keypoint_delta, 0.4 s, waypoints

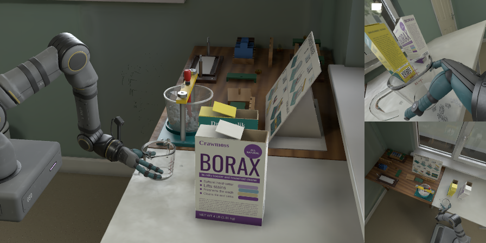R -82 782 1396, 93 33 18, 19 0 -98, 81, tips 12 -23 97, 17 98 100, 3 100 99. Base. Camera 821, -1 42 91, 100 1 0

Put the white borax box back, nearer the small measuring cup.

R441435489499502499498502499t500501500i501502497m500500500 B500500500
